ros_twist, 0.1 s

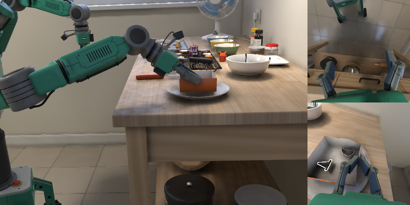R 722 -614 572, 78 -28 -56, -34 -94 0, 3. L 471 49 530, 0 0 -100, 0 100 0, 116. Base. Camera 302 -1493 829, 29 90 -32, 95 -32 -4

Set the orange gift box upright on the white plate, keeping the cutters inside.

right_twist: {linear: {x: 0.005, y: 0.007, z: -0.019}, angular: {x: 0.00, y: 0.00, z: 0.00}}
right_gripper: {position: 0.000}
left_twist: {linear: {x: 0.000, y: 0.000, z: 0.000}, angular: {x: 0.00, y: 0.00, z: 0.00}}
left_gripper: {position: 0.116}
cmd_vel: {linear: {x: 0.000, y: 0.000}, angular: {z: 0.00}}
